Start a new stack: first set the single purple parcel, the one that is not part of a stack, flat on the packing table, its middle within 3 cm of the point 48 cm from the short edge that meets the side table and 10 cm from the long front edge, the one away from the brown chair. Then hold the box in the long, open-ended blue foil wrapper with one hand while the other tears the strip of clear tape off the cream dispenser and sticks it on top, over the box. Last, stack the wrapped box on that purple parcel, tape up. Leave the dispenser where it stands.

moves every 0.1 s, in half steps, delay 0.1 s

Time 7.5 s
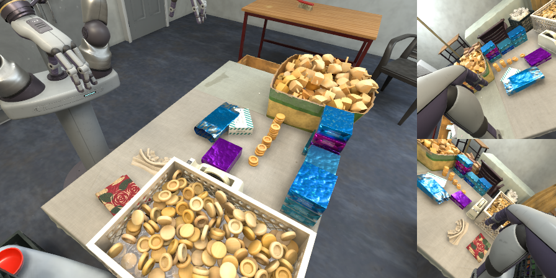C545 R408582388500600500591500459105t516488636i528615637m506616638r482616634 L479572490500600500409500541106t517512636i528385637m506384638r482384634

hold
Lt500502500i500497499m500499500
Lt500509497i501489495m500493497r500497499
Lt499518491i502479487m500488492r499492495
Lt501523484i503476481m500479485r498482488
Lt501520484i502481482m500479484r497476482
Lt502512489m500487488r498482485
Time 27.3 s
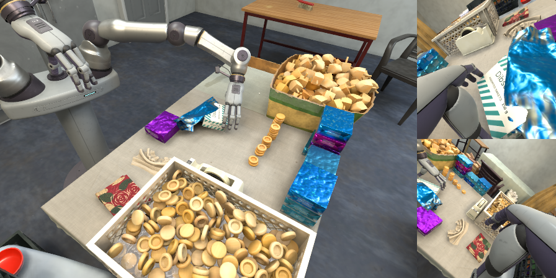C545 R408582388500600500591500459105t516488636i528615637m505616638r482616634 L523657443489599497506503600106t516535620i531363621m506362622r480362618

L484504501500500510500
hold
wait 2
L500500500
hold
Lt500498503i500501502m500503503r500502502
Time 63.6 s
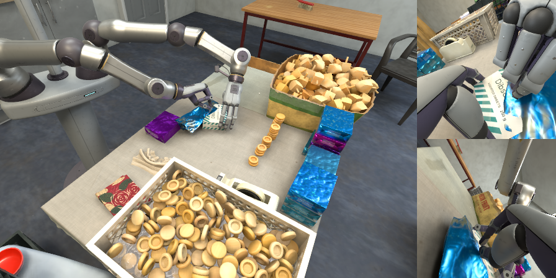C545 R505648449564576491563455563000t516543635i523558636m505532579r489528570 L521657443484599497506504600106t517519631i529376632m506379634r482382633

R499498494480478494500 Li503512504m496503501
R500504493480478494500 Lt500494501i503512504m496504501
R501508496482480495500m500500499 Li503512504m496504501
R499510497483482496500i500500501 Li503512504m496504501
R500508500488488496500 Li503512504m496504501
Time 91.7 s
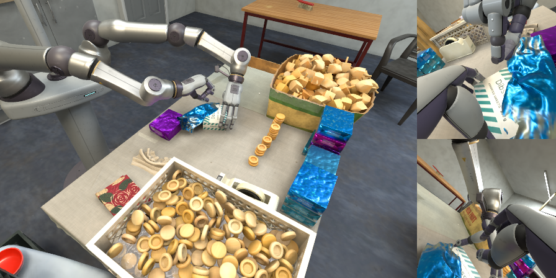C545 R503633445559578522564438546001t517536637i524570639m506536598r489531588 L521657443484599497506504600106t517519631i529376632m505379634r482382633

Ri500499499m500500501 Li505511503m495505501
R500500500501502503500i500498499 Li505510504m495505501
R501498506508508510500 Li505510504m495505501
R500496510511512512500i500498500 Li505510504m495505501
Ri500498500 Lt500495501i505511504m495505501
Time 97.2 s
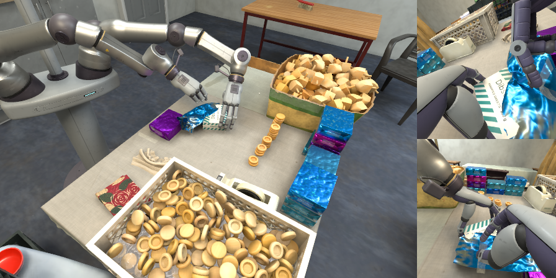C545 R496643456543586529567492426000t517535637i524567638m506536599r489531588 L521657443484599497506504600106t517519631i529376632m506379634r482382633

R516510487489500485500 Li505510504m495505501
R517508490489500485500i500499499 Li505510504m495505501
R518508488489500485500 Li505510504m495505501
R515508489490500486500 Li505511504m495505501
R514506490490500486500 Li505511504m495505501
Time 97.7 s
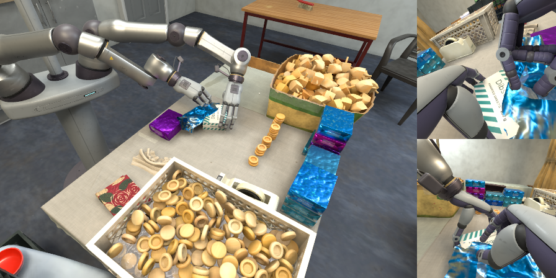C545 R501645452554582520564475428000t517535637i524566637m506536599r489531588 L521657443484599497506504600106t517519631i529376632m505379634r482382633

R514506490492500487500 Li505511504m495505501
R510504492495500489500i500501501 Li505511504m495505501
R506504495496498492500 Li505511504m495505501
R504502498 Li505511504m495505501
Li505511504m495505501
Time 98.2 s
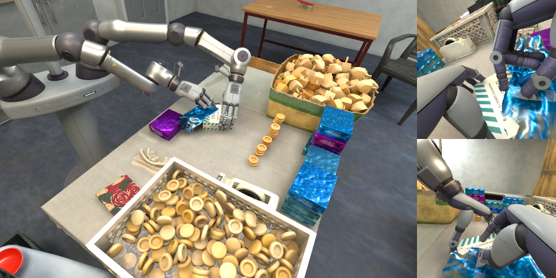C545 R504646449562577515562464430000t517535637i524567638m505536599r489531588 L521657443484599497506504600106t517519631i529376632m506379634r482382633

Li505511503m495505501
Li505511503m495505501
Li505511503m495505501
R500502500 Li505510504m495505501
R501506498 Li505510504m495505501
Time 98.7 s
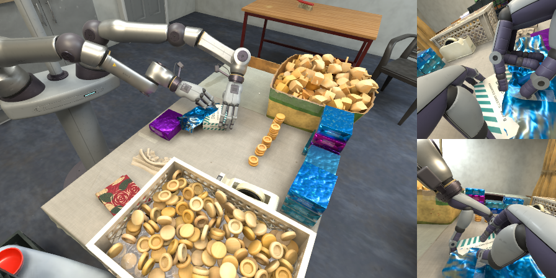C545 R504646449562577515562464430000t517535637i524567638m506536599r489531588 L521657443484599497506504600106t517519631i529376632m506379634r482382633

R502510497 Li505510504m495505501
R502510497501500503500 Li505511504m495505501
R503510499 Li505511504m495505501
R502510501502500501500 Li505511504m495505501
Li505511504m495505501
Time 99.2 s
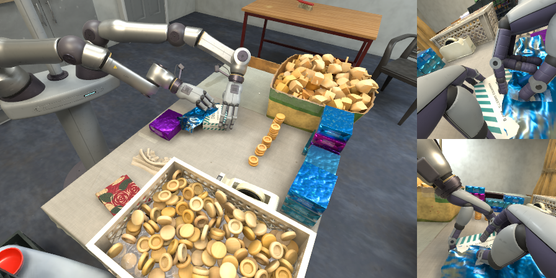C545 R505649449561578515562465430000t517535637i524567638m506536599r489531588 L521657443484599497506504600106t517519631i529376632m506379634r482382633

R501502498 Li505511504m495505501
Rt499500500 Li505511504m495505501
Li505511504m495505501
Li505511504m495505501
Rt498499500 Li505511503m495505501
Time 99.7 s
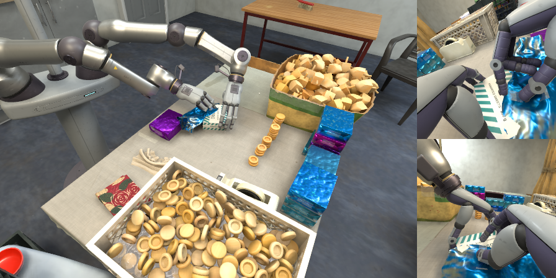C545 R505649449561578516562466430000t517536637i524567638m506536599r489531588 L521657443484599497506504600106t517519631i529376632m505379634r482382633

Li505511503m495505501
Li505511503m495505501
Li505510504m495505501
R500504500 Li505510504m495505501
R500508500 Li505510504m495505501
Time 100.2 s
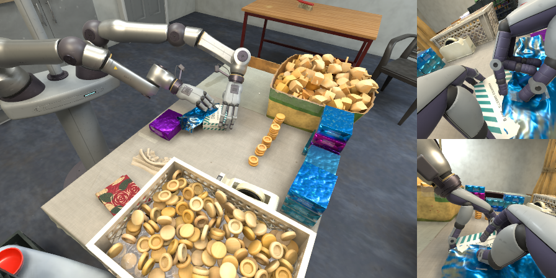C545 R505649449561578516562466430000t517536637i524567638m506536599r489531588 L521657443484599497506504600106t517519631i529376632m506379634r482382633

R500510500t498498500 Li505511504m495505501
R500510500i500500499 Li505511504m495505501
Rt497496500 Li505511504m495505501
Rt496496501 Li505511504m495505501
Rt496495501 Li505511504m495505501
